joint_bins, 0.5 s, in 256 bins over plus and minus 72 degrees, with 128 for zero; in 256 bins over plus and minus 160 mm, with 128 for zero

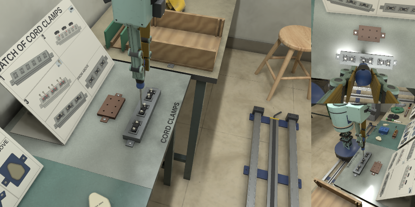R joints 44 40 93 0 47 -42, 621 -574 216, 0 0 -100, -3 -100 0, 32. Torso joints 145. Camera 394 28 726, 21 -67 -71, -96 -29 0

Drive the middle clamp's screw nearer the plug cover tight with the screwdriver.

128 129 127 128 129 50 0 128
